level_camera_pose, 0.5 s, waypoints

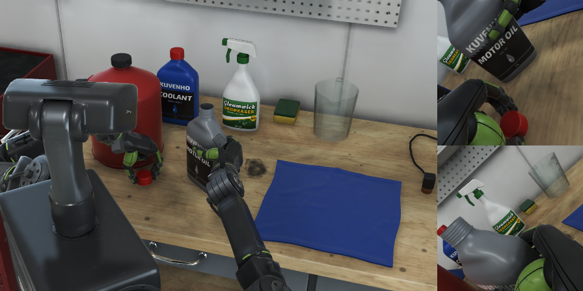R -13 816 1256, -61 21 76, 78 1 62, 51, tips 15 14 125, 21 80 126, 4 81 125, -13 81 122, -28 80 109. L -170 891 1227, 1 100 3, -87 2 -49, 31, tips 15 -25 124, 24 -71 125, 6 -70 125, -10 -40 59, -21 -40 54. Camera 1835, 1 55 84, 100 -2 0
R497704564439521576578501562051t500500500i500500500m500500500r500500500l500500500 L458723557501600503413502451031t500500500i500500500m500500500r500500500l500500500

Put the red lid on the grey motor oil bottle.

R497704564439521576578502562036t503542487i499476496m500488498r500495499l500499500 L464688560510597522414520454016t501482495i499511498m500509497r499498497l500499498
